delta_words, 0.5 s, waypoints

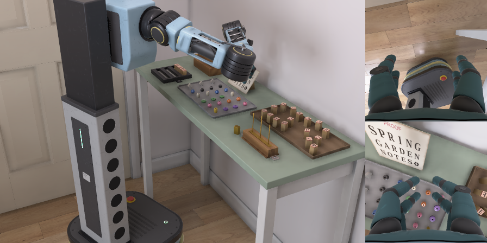R 232 710 1707, 24 94 24, 72 -1 -70, 24, tips 19 -20 131, 19 20 131, -19 20 131, -19 -20 131. L -451 1162 1969, 0 100 0, 96 0 30, 112, tips 19 66 131, 19 -66 131, -19 -66 131, -19 66 131. Base. Camera 1626, -1 47 88, 100 1 0

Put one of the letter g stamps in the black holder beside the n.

R right 110 up 3 near 169 tipaway 2 cw 34 tipright 4 close 1t500500500i500500500m500500500r500500499 L right 0 tipaway 0 B500500500
